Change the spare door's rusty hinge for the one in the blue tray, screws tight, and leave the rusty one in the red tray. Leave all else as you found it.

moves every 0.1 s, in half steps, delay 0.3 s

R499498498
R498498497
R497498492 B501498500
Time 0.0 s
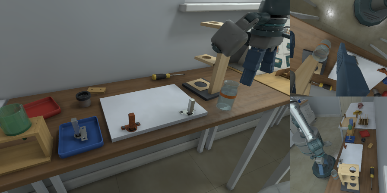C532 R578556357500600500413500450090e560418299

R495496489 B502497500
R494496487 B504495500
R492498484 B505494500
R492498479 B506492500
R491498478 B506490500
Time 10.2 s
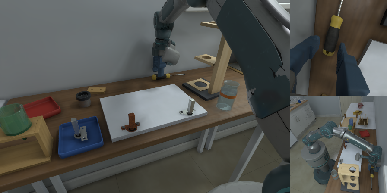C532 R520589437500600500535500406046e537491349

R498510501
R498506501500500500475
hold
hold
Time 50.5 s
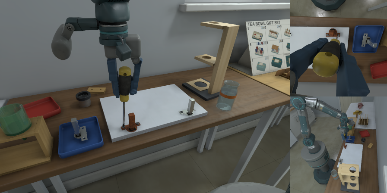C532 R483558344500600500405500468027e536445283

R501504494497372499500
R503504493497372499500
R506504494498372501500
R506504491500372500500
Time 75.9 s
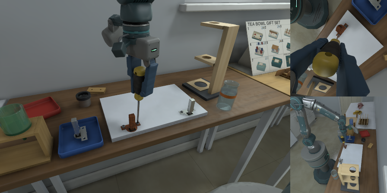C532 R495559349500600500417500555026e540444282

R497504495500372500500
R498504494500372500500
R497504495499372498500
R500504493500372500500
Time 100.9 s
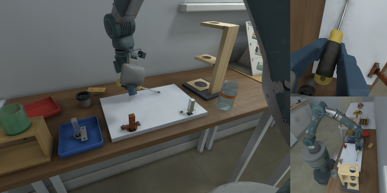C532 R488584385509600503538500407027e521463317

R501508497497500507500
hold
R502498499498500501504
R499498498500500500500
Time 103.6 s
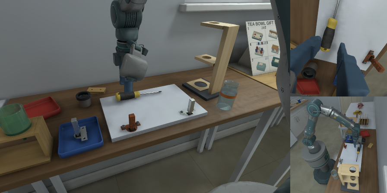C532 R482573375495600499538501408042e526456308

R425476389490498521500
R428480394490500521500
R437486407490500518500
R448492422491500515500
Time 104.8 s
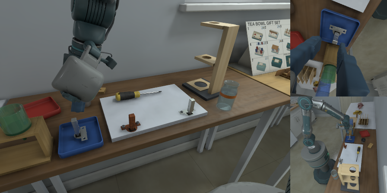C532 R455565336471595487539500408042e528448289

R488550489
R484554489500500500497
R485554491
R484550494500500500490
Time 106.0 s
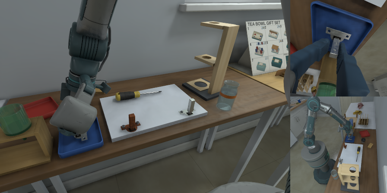C532 R449583334470595487539500408023e517454297

hold
hold
hold
R502478499
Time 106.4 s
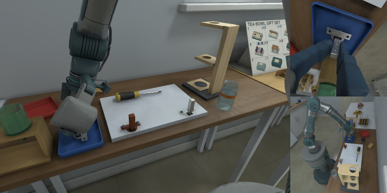C532 R449583334470594487539500408016e517454297

R503458501
R510440505500502500500
R524438511500506500500
R545432523500512500500
R569428534500518500500
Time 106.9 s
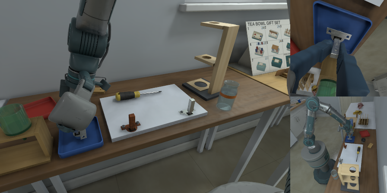C532 R449578334470594487539500408016e520452294

R594436547500524500500
R608448555500528500500
R618470563500530500500
R624488566501532497500
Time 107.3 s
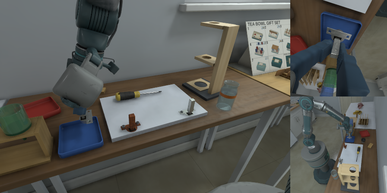C532 R459565339468594490530500405016e532447288

R627508566501534497500
R623520564501534497500
R612534557501530497500
R598546550501526497500
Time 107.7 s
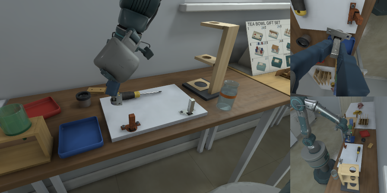C532 R482560352466594496510499400016e541445286

R572554535501518497500
R547556522501512497500
R523554509
R508550502
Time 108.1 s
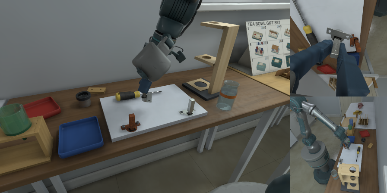C532 R503567363466594502490499401016e545446292

R502538499502502499500
R501526497
hold
hold
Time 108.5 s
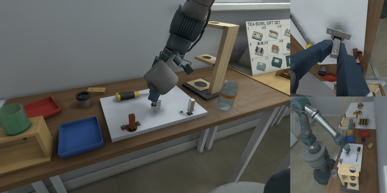C532 R507577365467595504487499401016e544448298

R499502498500500500510
hold
hold
hold
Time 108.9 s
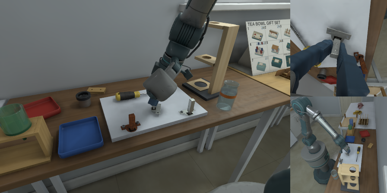C532 R507580365468595505486500401016e544449300

hold
hold
R503486493500500500506
R502470489
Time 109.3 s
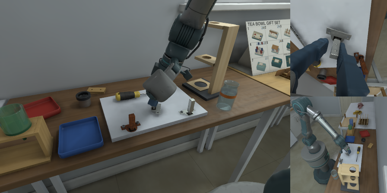C532 R507581365468595504486500401026e544449301

R505448490
R504434491497502499506
R491438486486514497500
R474452474471528492504
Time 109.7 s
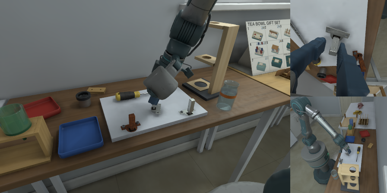C532 R508576364468595504486500401032e545447296

R460470466460542485500
R454482461457550477500
R453490459460554471500
R452492457464556466500
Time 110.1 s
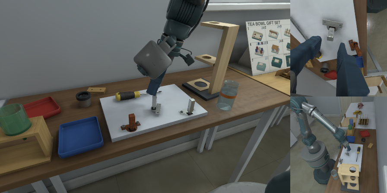C532 R504566360473596494469485406042e544446292

R453494459470558460500
R455496462477558456500
R460500466487552456500
R465502470492544460500
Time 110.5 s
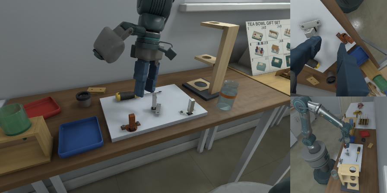C532 R494565352490597477431477431042e536449297

R476502477495534470500
R483500485499524479500
R495498492501512490500
hold
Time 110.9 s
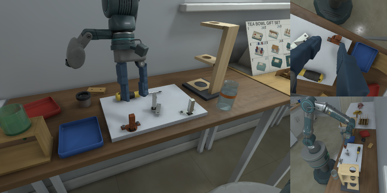C532 R487565346509595470409495458042e527452300

R502498499
hold
hold
R503514493500500500495
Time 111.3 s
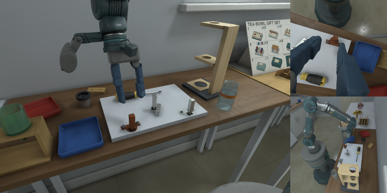C532 R486565345512595470407500463042e526453300

R505532485500500500493
R508548479
R508552479
R509554480
R510550482500500500488
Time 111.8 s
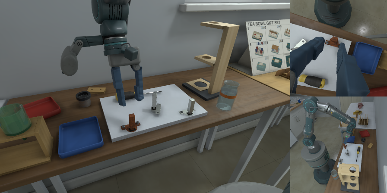C532 R486569344512594470407500463035e524454301

R513540487
R512526493
R510512496
hold
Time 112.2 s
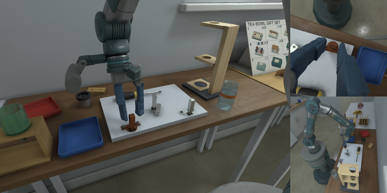C532 R488579341512594469407500463023e523455303

hold
R500498500501500502486
hold
hold
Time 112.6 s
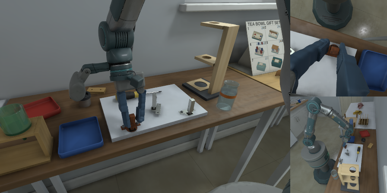C532 R489583340512594469407500463023e522456305

hold
hold
hold
R502492499500500500500
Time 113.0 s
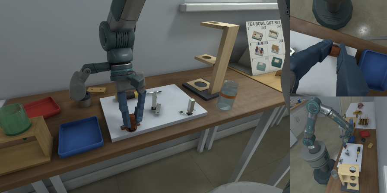C532 R489583340512595470407500463016e522456305

R500488500
R500484500
R500484500
R502488499500496500500
R502494499500492500500
R503498498500482500500
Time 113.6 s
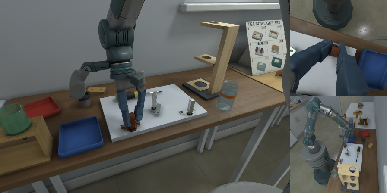C532 R489581340512594469407500463016e523455304

R503500498500474500500
R506500498500466500500
R506500498500464500500
R507500500500462500500
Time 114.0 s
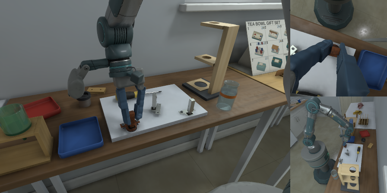C532 R490581340514595471411500455016e522455303

R506502498500460500500
R506504498500460500500
R504504500500462500500
R506500501500462500500
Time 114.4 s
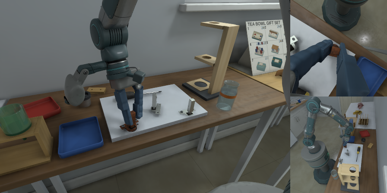C532 R490581340521595475423500437016e521455302

R506498501499460503500
R504496502499460503500
R504496502501460502500
R503496501500462500500
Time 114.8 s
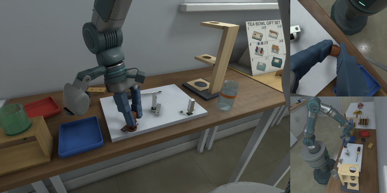C532 R492582340528594482446500416016e519455300

R504496502500462500500
R504496502498462501500
R502496503499460503500
R502496503501460502500
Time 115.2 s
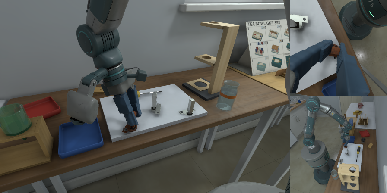C532 R493582341531594490470500405016e519454298

R501496502501460502500
R501496502500460500500
R501496502498462501500
R501498502498462501500
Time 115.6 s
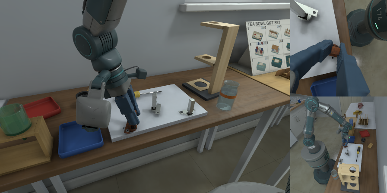C532 R494582342533595499498500400016e520453295

R502498503499460503500
R500496504501460502500
R499496503500460500500
R499496503500462500500
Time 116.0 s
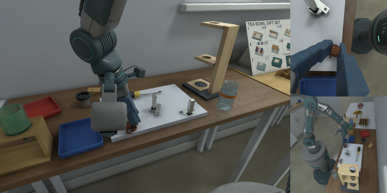C532 R494582343532594508524500403016e521451293

R499498503498462501500
R499496503499462503500
R499496503499464503500
R500496500501476502500
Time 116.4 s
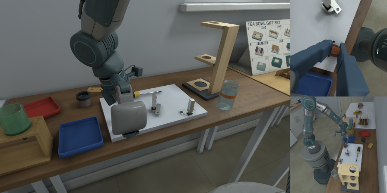C532 R494582344529594516550500413016e523450290

R499498498500490500500
hold
hold
hold
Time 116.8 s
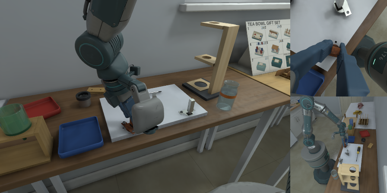C532 R494582345524594522567500425016e524449289

hold
hold
R499494498
R500492500
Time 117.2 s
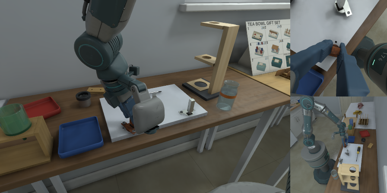C532 R494582345525594522567500426016e524449289

R500492500499500503500
hold
R501498497
R502500499
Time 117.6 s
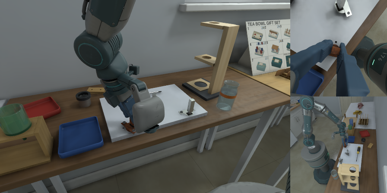C532 R494581345525595521567500426016e525449289

R502502499
R502504499
hold
R501502497
hold
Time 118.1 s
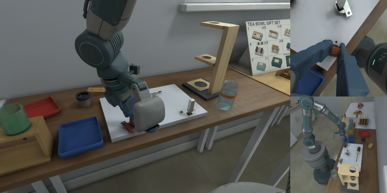C532 R494581345524595521567500426016e525449289

hold
R501500497
R501502497
R499504498
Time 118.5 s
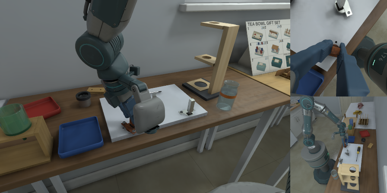C532 R494582345524595522567500426016e524449289

R500504500
hold
R501502497
R501500497
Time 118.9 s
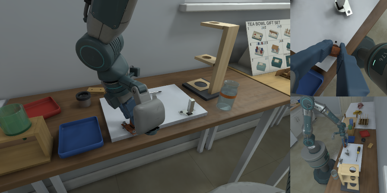C532 R494583345524595521567500426016e524449289

hold
hold
R500498500500500500510
hold
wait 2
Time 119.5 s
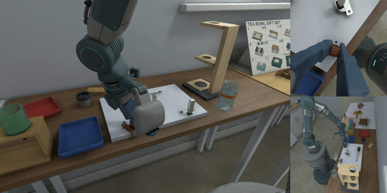C532 R494583345524595521567500426016e524450290

hold
hold
R501486494501500502506
R502470489
R501446487500502500500
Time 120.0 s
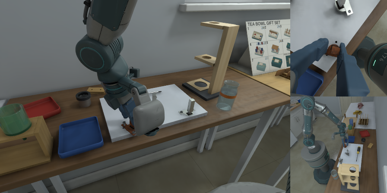C532 R494583345524595521567500426026e523450290

R497432492499508503488
R487440501498534511500
R479458508496564519484
R470480516493590526500
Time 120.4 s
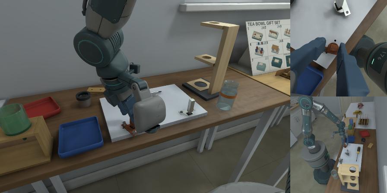C532 R494576343524595521566500425032e529447284

R467492519490602530500
R465496520489606531500
R464498518488604529500
R462498519486604526500
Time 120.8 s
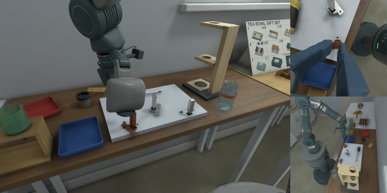C532 R489569345518598508525504403016e530447287

R464504518484600524500
R472516515487580520500
R484532508491556515500
R496550498494530509500
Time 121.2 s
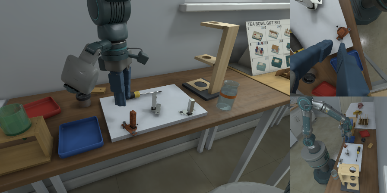C532 R482569349502600494461495408016e529449293

R503560493
R506556491
R506542494
R504522495
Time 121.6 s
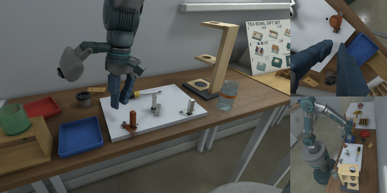C532 R478575351487599488427483434016e528451298

hold
hold
hold
R505500492
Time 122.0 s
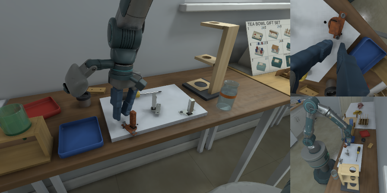C532 R479585350487598488427482434016e526454302

R509500487
R511502484
R510502486
R506506491
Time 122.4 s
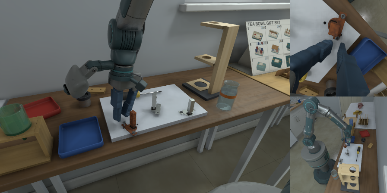C532 R479585349487598488427482434016e526453302

R502510496
R501516497
R502516499
R502514499
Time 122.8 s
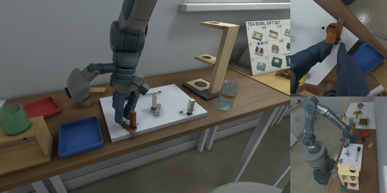C532 R480586347487598488427482434016e526453302

R502510499
hold
R502502499
hold
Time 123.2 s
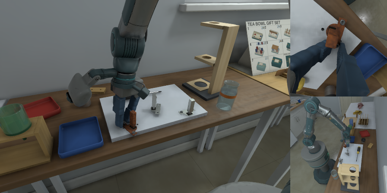C532 R481590347487598488427482434016e525454303

hold
R501502497500500500493
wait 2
R502502499500500500497
hold
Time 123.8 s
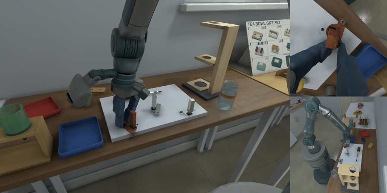C532 R481590347487598488427482434009e525454304

hold
R501500497
R498498497
hold
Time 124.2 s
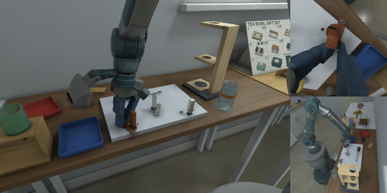C532 R481590347487598488427482434009e525454304

R497496495
R498492494
R500490496
R499482498
R500472500
